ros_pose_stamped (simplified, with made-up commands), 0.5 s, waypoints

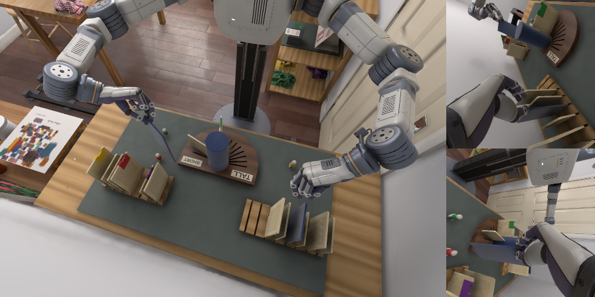R 612 -204 1129, 30 58 -75, -86 51 5, 0, tips 15 40 125, 24 54 126, 6 55 126, -10 43 56, -22 42 50. L 704 295 1099, 50 -2 -87, 0 100 -2, 15, tips 15 -32 124, 24 -62 126, 6 -62 125, -10 -40 66, -21 -40 60. Base. Camera 910 128 1678, -43 -13 -89, -27 96 -1
right_pose: {position: {x: 0.6119, y: -0.2036, z: 1.1289}, orientation: {x: -0.454, y: 0.819, z: 0.195, w: 0.292}}
right_gripper: {position: 0.0000}
right_thumb: {thumb_x: 0.0148, thumb_y: 0.0397, thumb_z: 0.1245}
right_index: {index_x: 0.0236, index_y: 0.0540, index_z: 0.1259}
right_middle: {middle_x: 0.0058, middle_y: 0.0548, middle_z: 0.1256}
right_ring: {ring_x: -0.0100, ring_y: 0.0431, ring_z: 0.0558}
right_little: {little_x: -0.0219, little_y: 0.0420, little_z: 0.0505}
left_pose: {position: {x: 0.7041, y: 0.2949, z: 1.0990}, orientation: {x: -0.004, y: 0.967, z: -0.010, w: 0.256}}
left_gripper: {position: 0.0155}
left_thumb: {thumb_x: 0.0152, thumb_y: -0.0316, thumb_z: 0.1243}
left_index: {index_x: 0.0242, index_y: -0.0620, index_z: 0.1256}
left_middle: {middle_x: 0.0064, middle_y: -0.0622, middle_z: 0.1253}
left_ring: {ring_x: -0.0096, ring_y: -0.0400, ring_z: 0.0657}
left_little: {little_x: -0.0210, little_y: -0.0395, little_z: 0.0596}
base: {forward: 0.0000, left: 0.0000, turn_left: 0.000}

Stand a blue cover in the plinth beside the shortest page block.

right_pose: {position: {x: 0.6119, y: -0.2042, z: 1.1288}, orientation: {x: -0.454, y: 0.819, z: 0.195, w: 0.292}}
right_thumb: {thumb_x: 0.0171, thumb_y: 0.0586, thumb_z: 0.1174}
right_index: {index_x: 0.0219, index_y: 0.0443, index_z: 0.1220}
right_middle: {middle_x: 0.0052, middle_y: 0.0463, middle_z: 0.1212}
right_ring: {ring_x: -0.0103, ring_y: 0.0425, ring_z: 0.0560}
right_little: {little_x: -0.0213, little_y: 0.0412, little_z: 0.0511}
left_pose: {position: {x: 0.7126, y: 0.3047, z: 1.0905}, orientation: {x: 0.026, y: 0.966, z: -0.015, w: 0.258}}
left_gripper: {position: 0.0158}
left_thumb: {thumb_x: 0.0154, thumb_y: -0.0321, thumb_z: 0.1242}
left_index: {index_x: 0.0242, index_y: -0.0619, index_z: 0.1257}
left_middle: {middle_x: 0.0064, middle_y: -0.0628, middle_z: 0.1253}
left_ring: {ring_x: -0.0097, ring_y: -0.0399, ring_z: 0.0656}
left_little: {little_x: -0.0208, little_y: -0.0395, little_z: 0.0597}
base: {forward: 0.0000, left: -0.0001, turn_left: 0.000}
